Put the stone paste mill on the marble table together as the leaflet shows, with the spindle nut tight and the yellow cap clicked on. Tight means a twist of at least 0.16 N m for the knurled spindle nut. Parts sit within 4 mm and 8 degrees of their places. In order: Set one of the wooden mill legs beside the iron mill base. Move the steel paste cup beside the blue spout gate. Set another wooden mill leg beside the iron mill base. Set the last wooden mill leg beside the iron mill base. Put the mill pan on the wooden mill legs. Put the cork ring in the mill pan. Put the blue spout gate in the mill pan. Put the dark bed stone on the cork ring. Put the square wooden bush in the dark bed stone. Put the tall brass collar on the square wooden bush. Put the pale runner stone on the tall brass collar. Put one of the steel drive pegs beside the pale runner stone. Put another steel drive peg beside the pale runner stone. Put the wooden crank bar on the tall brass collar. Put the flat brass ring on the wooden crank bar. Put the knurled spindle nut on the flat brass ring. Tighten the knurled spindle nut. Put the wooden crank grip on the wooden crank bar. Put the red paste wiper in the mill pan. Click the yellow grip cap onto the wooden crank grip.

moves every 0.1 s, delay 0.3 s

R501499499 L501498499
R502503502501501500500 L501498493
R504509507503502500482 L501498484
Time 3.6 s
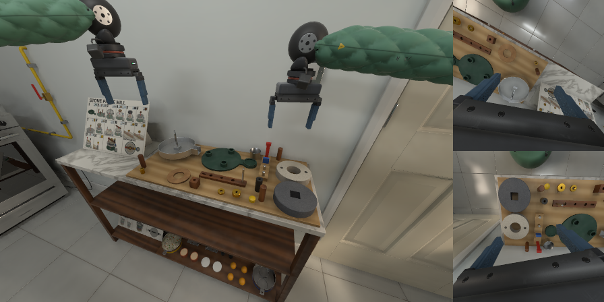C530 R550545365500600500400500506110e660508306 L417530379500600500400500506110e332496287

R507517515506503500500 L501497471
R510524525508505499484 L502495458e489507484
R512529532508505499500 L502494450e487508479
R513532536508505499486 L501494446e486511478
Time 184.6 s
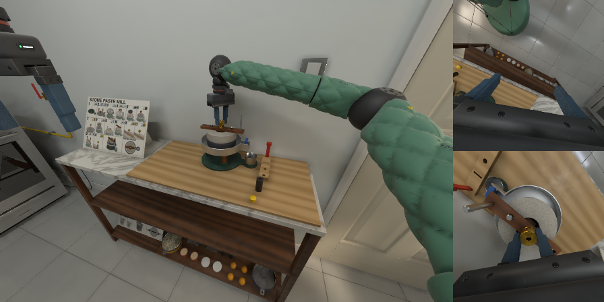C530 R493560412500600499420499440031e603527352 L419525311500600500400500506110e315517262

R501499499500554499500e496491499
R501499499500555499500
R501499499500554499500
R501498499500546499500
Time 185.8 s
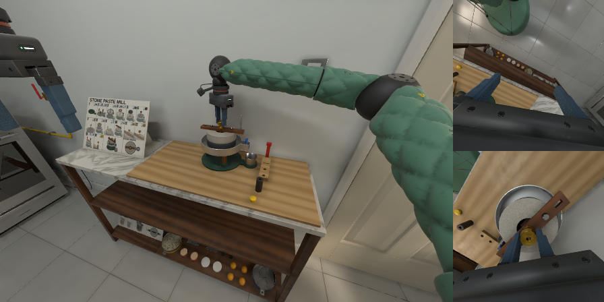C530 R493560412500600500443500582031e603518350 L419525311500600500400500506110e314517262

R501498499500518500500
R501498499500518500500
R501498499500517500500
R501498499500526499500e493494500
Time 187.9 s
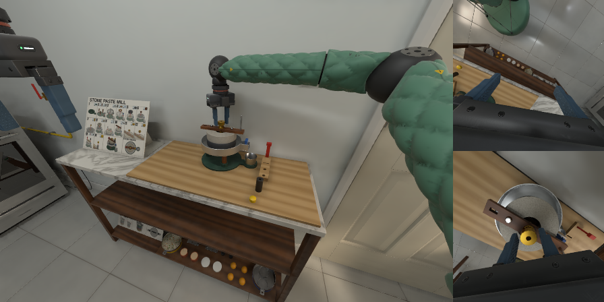C530 R493560412500600499589500546041e601506346 L419525311500600500400500506110e314517262

R501498499500449501500
R501498499500449501500
R501498499500449501500e496515507
R501499499500449501500
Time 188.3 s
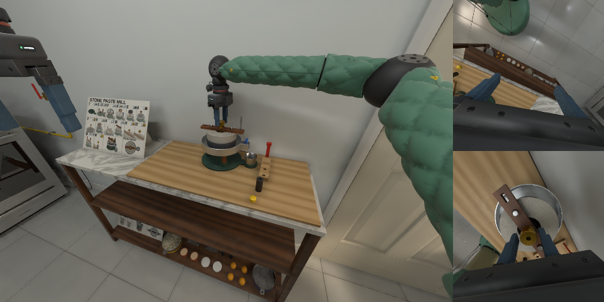C530 R493560413500600499553501585041e601509347 L419525311500600500400500506110e315517262

R501499498500447501500
R501499498500448501500
R501499499500449500500e494513506
R501498499500448500500
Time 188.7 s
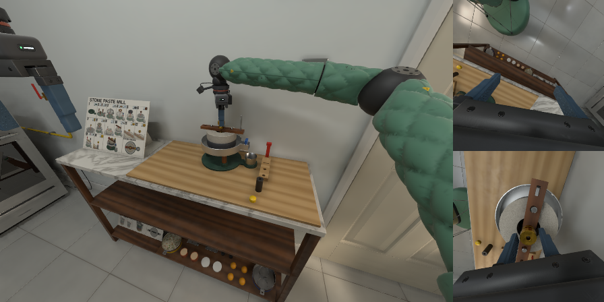C530 R493560412500600499467501595041e603517350 L419525311500600500400500506110e314517262

R500498499500448501500
R501499499500447501500e496513505
R501499499500448501500
R501498498500448501500
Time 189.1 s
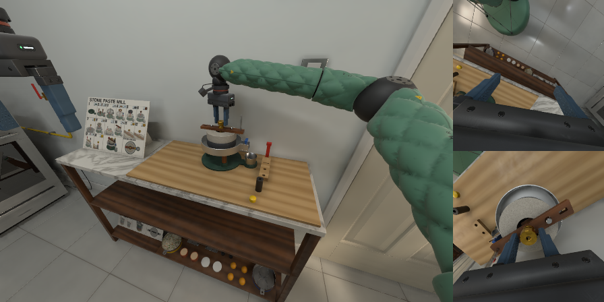C530 R493560412500600499410500545041e603522351 L419525311500600500400500506110e314517262

R501499499500449500500
R501499499500460500500
R500498499500481500500
R501499499
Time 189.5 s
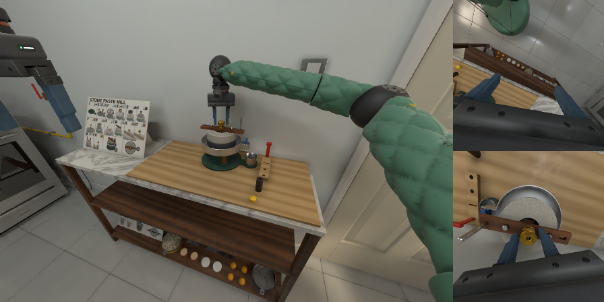C530 R493560412500600499405500467041e602526352 L419525311500600500400500506110e314517262

R501498498500500500500
R501499498500500500460
R501499499500500500460
R501499499500500500460
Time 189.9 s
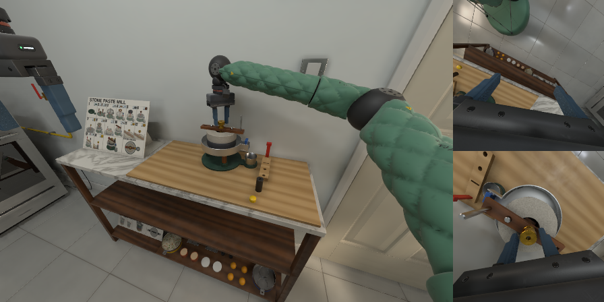C530 R493560412500600499412499452041e602527353 L419525311500600500400500506110e314517262

R501498499500500500467
hold
hold
R501498499500512500500
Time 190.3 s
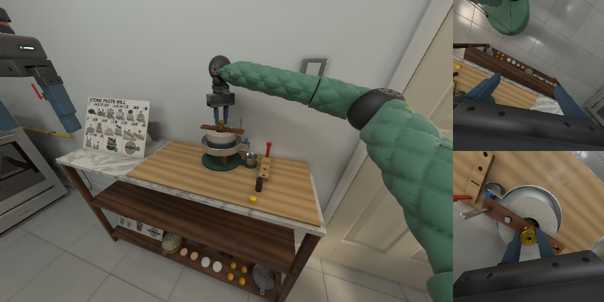C530 R493560412500600498413500452030e602527353 L419525311500600500400500506110e314517262

R501498499500533500500e496494500
R501498499500547500500
R501498499501551499500
R501498499500551499500
R501498499500551499500e495491499
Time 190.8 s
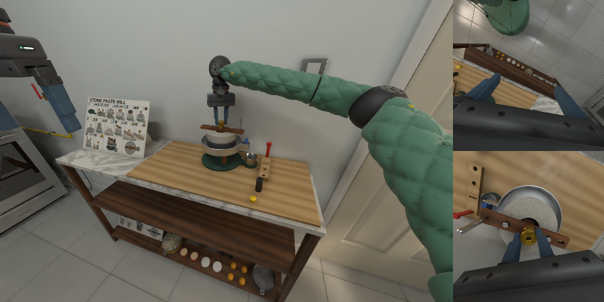C530 R493561412500600498400500493030e603525352 L419525311500600500400500506110e314517262

R501498499500551499500
R502498499500551499500
R501498499500553499500
R501498499500552499500e492488499
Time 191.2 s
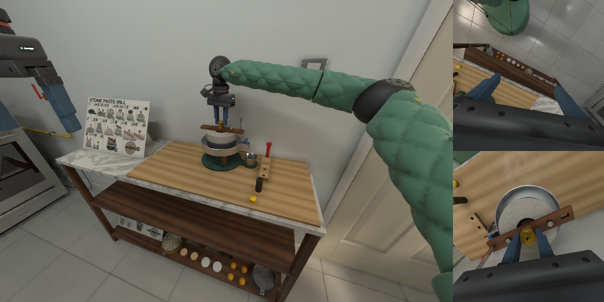C530 R493561412499600499418500557030e603522351 L419525311500600500400500506110e314517262

R501498499500551499500
R501498499500498500500
hold
hold
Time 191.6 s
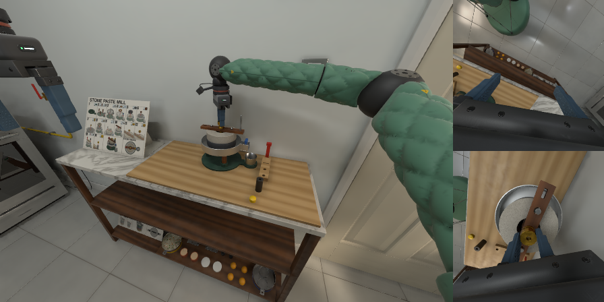C530 R493561413499600500482500598030e603516349 L419525311500600500400500506110e314517262

hold
hold
R501498499500506500500
R501498499500514500500
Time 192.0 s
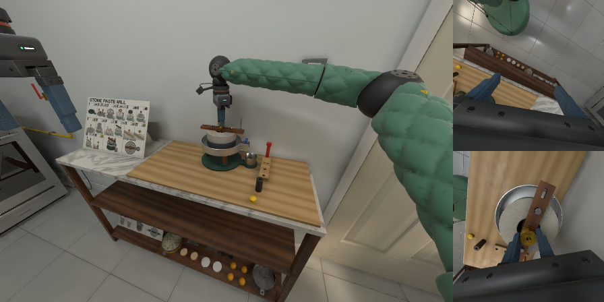C530 R493561412500600500472500596030e603517349 L419525311500600500400500506110e314517262

R501498499500517500500
R501498499500516500500
R501498499500511500500
hold
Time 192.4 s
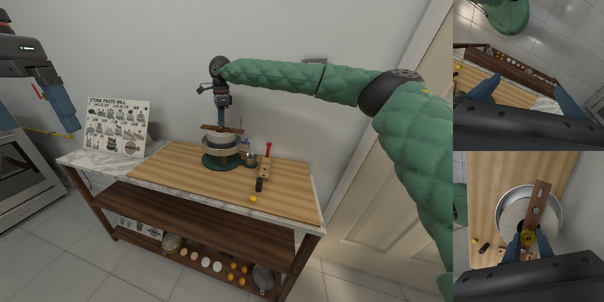C530 R493561412500600500485500599030e603516349 L419525311500600500400500506110e314517262

hold
R501499499500502500511
hold
hold
hold
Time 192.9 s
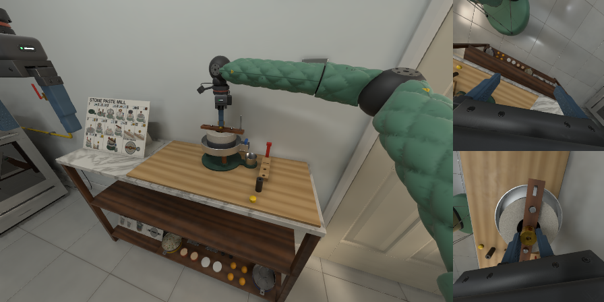C530 R493560413500600500496500600030e603516349 L419525311500600500400500506110e314517262

R501496498
R501489498
R502481497
R505474492500499500500
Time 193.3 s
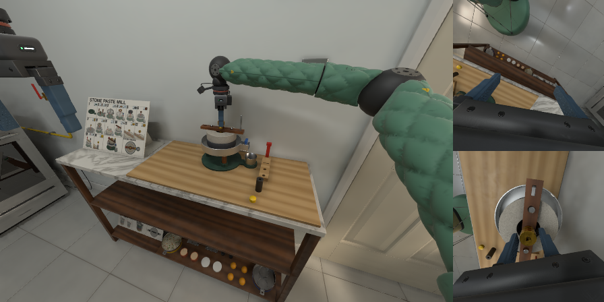C530 R493561413500600500497500600041e603515349 L419525311500600500400500506110e314517262

R510473486500498500500e505488494
R518485475500498500500
R525499465500497500500
R528511460500496500500
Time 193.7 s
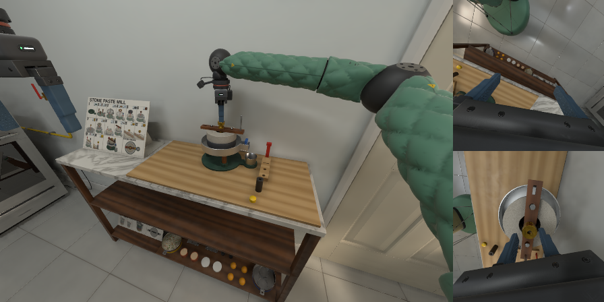C530 R494554411500600500497500600041e603512348 L419525311500600500400500506110e314517262

R529519459500497500500
R529525459499497500500
R527527461499497500500e532515487
R526530461500497500500e531515486
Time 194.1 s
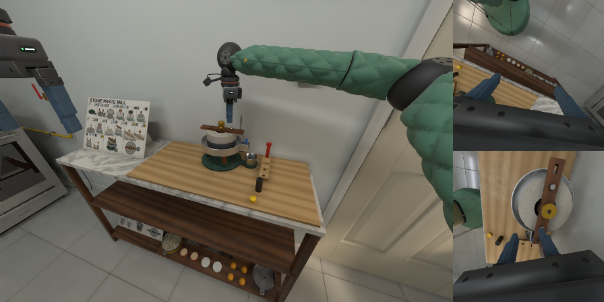C530 R505554396500600500492499600041e621513340 L419525311500600500400500506110e314517262

R526531461500497500503e531518486
R526531463499497500500e529519486
R526533463499497500500e529520485
R524533465499497500500e526520486
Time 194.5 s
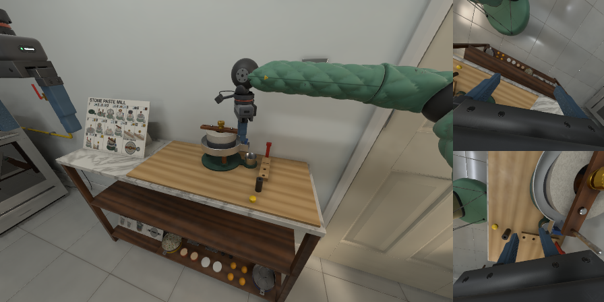C530 R516566379500600501487499599041e636518333 L419525312500600500400500506110e314517262

R521530469499497500500e521519488
R517525476500498500500e517516490
R511516484500498500500
R505508491
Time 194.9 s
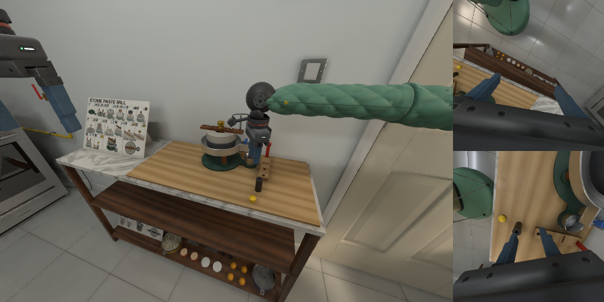C530 R527581364500600500483500598044e649526326 L419525312500600500400500506110e314518262

R502502497
hold
R501499499
R501500499
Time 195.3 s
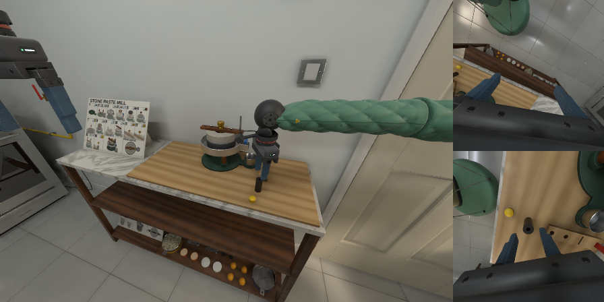C530 R531588358500600500480500598044e652529324 L419525312500600500400500506110e314518262

R501506499
R501514499500499500500
R501520499
R500523500
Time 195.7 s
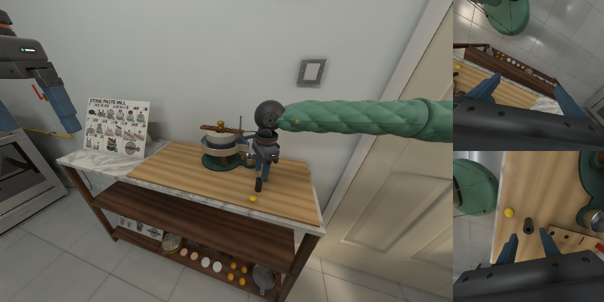C530 R531589358500600500480500598044e652530324 L419525312500600500400500506110e314518262

R500521499e499510504
R501516499
R501509499
hold
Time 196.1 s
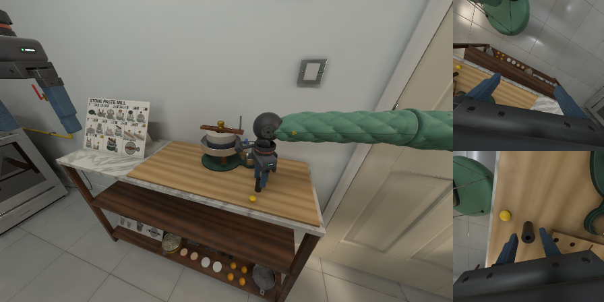C530 R531598359500600500479500598044e652534325 L419525312500600500400500506110e314518262

hold
R501498499500500500460
R501498499500500500460
R501499499500500500460
R501499499500500500464
hold
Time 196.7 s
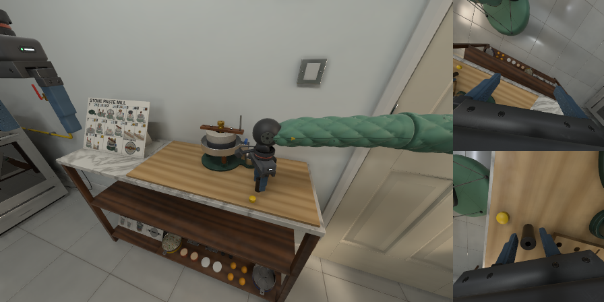C530 R531601358500600500479500598044e652535326 L419525312500600500400500506110e314518262

hold
R500498499
R500492500
R500484501
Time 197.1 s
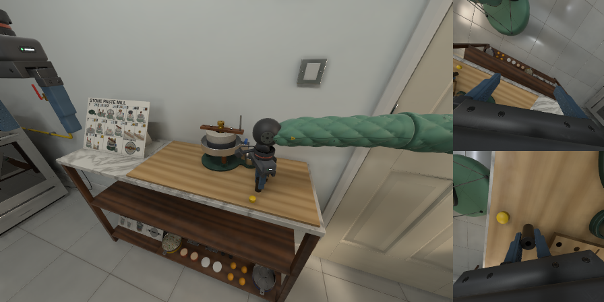C530 R531601358500600500479500598024e652535326 L419525312500600500400500506110e314518262

R498474506
R496466512
R495460518e489482505
R493456521e487479506
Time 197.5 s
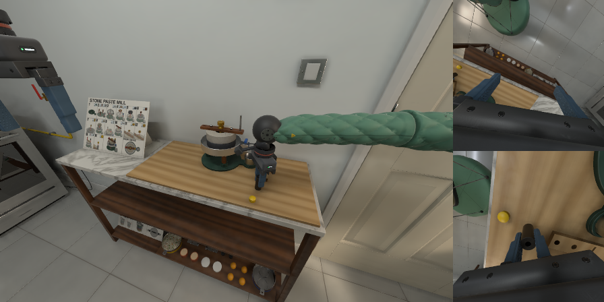C530 R530597359500600500479500598023e651533326 L419525312500600500400500506110e314518262

R492455523e484481508
R492456525e483483509
R492456526e482482509
R492458526501500500500
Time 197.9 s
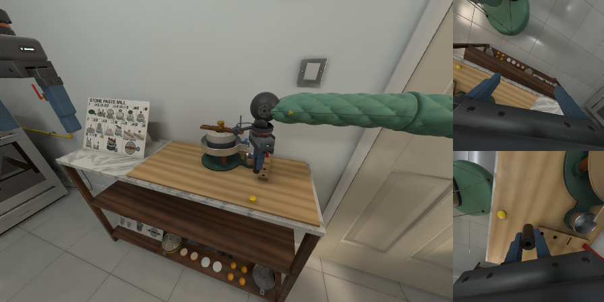C530 R527579368500600499479501598023e646524328 L419525312500600500400500506110e314518262

R492457527
R492458528
R491459528
R490460530e472484512
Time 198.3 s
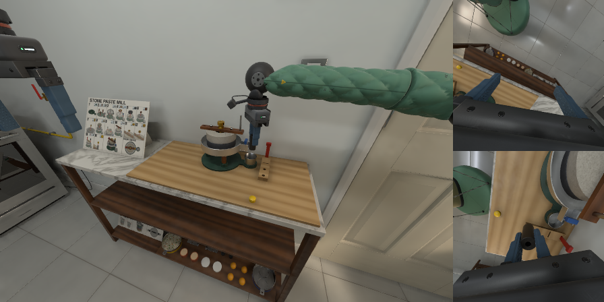C530 R523560380500600500479500598023e638516331 L419525312500600500400500506110e314517262

R490464531e471485512
R490466531e471488512
R492477527e474494512
R494490521e480499511
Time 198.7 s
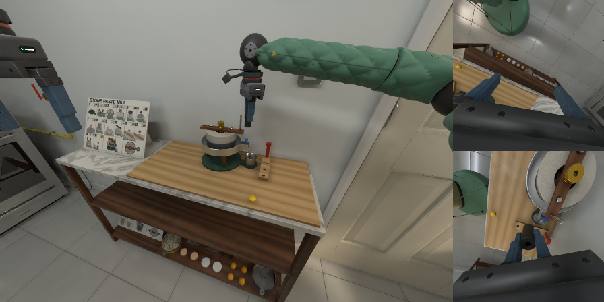C530 R520545391500600499479501598023e630510334 L419525312500600500400500506110e314517262

R497502514e487504509
R498510507
R500508502
hold
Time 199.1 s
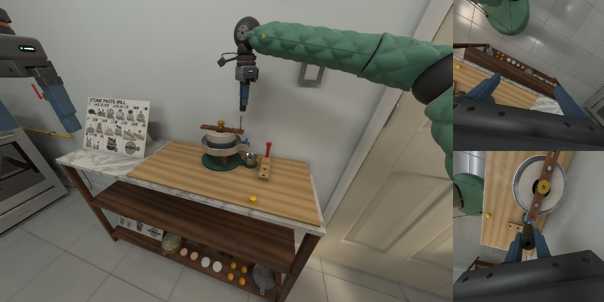C530 R516536403500600500479500598023e621506338 L419525312500600500400500506110e314517262

hold
hold
hold
R501501499
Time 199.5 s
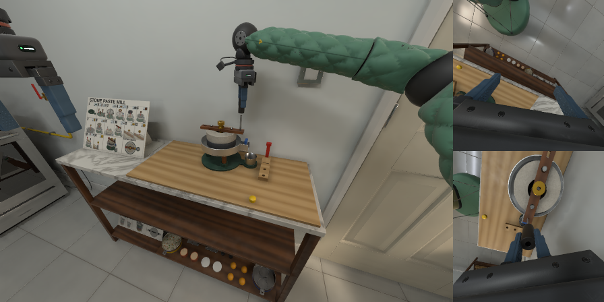C530 R515539406500600500479500598023e620507339 L419525311500600500400500506110e314517262

R501504499500499499500
R501505499
R501504498500500500500
R501504498
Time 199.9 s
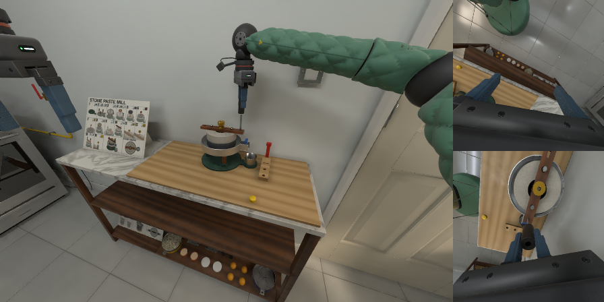C530 R515539406500600500479500598023e620507339 L419525311500600500400500506110e314517262

R501504499
R501504499
R501502499
hold
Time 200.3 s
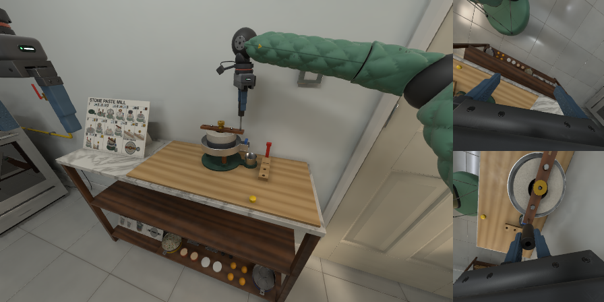C530 R515542406501600500479500598023e620509339 L419525311500600500400500506110e314517262

hold
R501504498
R501510498
R501515499
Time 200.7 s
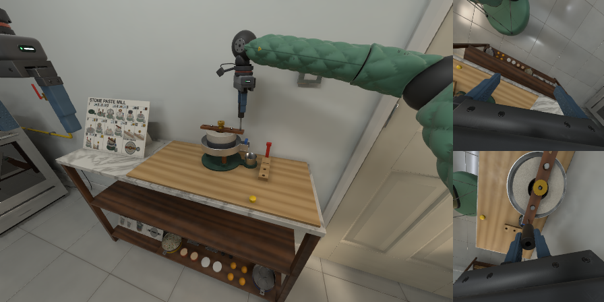C530 R515543406501600500479500598023e620509339 L419525311500600500400500506110e314517262

R501518499
R501521499
R501520498
R501516498e498507504
